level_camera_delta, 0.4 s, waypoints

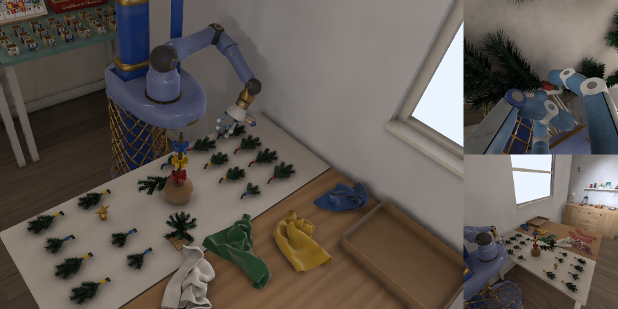R 113 1189 1394, -42 85 -32, -67 -53 -52, 28, tips 0 29 102, 17 10 147, -16 9 146. Base. Camera 1211, 9 68 72, 99 -13 0

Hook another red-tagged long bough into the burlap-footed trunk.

R500500500500500500488t500500500i492495500m509495501
